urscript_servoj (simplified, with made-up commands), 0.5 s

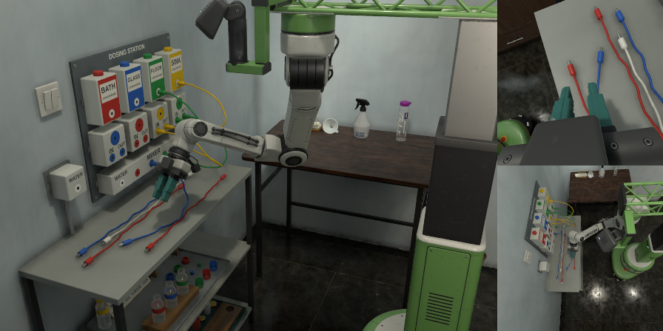R joints 72 33 -98 124 59 -79 -33, 745 135 136, 13 65 -74, 98 -19 0, 23. Torso joints 534. Base. Camera -59 1290 842, 37 -84 -40, -92 -39 -2
servoj([1.2592, 0.5711, -1.7101, 2.1610, 1.0282, -1.3732, -0.5676])
rq_move(192)
set_torso([0.534])
set_base([0.000, 0.000, 0.0000])

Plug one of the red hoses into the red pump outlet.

servoj([1.0468, 0.5344, -1.7220, 1.9307, 1.0344, -1.2595, -0.7598])
set_base([0.000, 0.000, 0.0001])
